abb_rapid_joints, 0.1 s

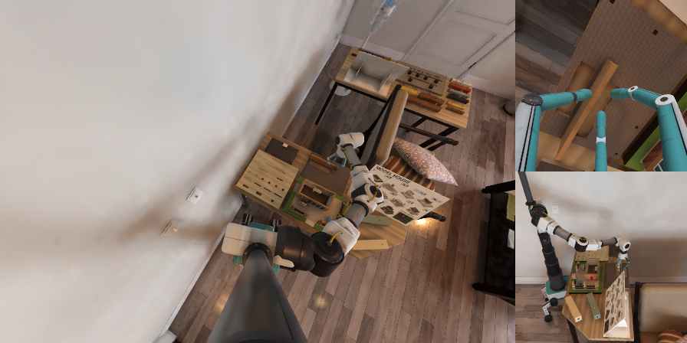R joints 60 41 -71 60 74 -81 -146, 629 -426 70, -8 2 -100, -95 31 9, 34, tips 0 -23 199, 20 11 199, -20 11 199. Torso joints 509. Base. Camera 32 1 1212, 35 8 -93, 20 -98 -1
MoveAbsJ [59.6,41.3,-70.8,59.5,73.6,-81.4,-146.0], vmax, fine, tool0;
g_MoveTo 33.5;
Set_thumb [0.0,-23.4,199.5];
Set_index [20.0,11.2,199.2];
Set_middle [-20.1,11.5,199.1];
Set_torso [508.9];
Set_base [0.0,0.0,0.0];

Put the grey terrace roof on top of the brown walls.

MoveAbsJ [59.6,41.4,-70.8,59.9,73.5,-81.4,-145.8], vmax, fine, tool0;
g_MoveTo 33.9;
Set_thumb [0.0,-23.6,199.0];
Set_index [20.3,11.3,199.3];
Set_middle [-20.4,11.6,199.2];
Set_base [0.0,-0.2,0.0];
